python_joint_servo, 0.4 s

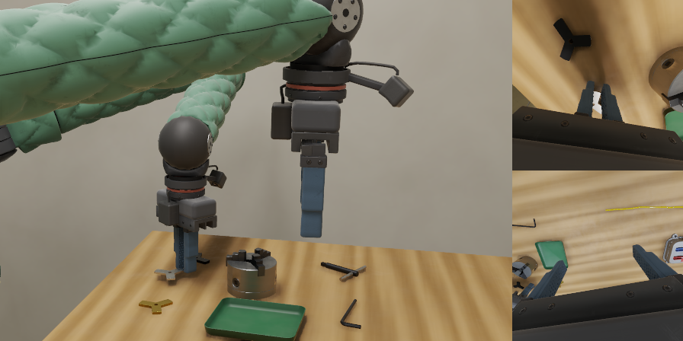R joints 129 58 -113 97 -69 98 -143, 748 -418 1090, 0 0 -100, 0 -100 0, 110. L joints 111 27 -104 125 102 -76 138, 552 -32 873, 0 0 -100, 70 -72 0, 13. Torso joints 479. Camera 728 -1157 1303, -5 97 -23, 100 6 2
right.servo_j([2.254, 1.013, -1.965, 1.700, -1.206, 1.719, -2.497])
right.gripper.move(0.110)
left.servo_j([1.932, 0.480, -1.814, 2.183, 1.784, -1.329, 2.413])
left.gripper.move(0.013)
torso.move(0.479)

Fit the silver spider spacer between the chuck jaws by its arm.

right.servo_j([2.254, 1.013, -1.965, 1.701, -1.206, 1.718, -2.497])
left.servo_j([1.950, 0.477, -1.755, 2.123, 1.849, -1.391, 2.142])
left.gripper.move(0.008)
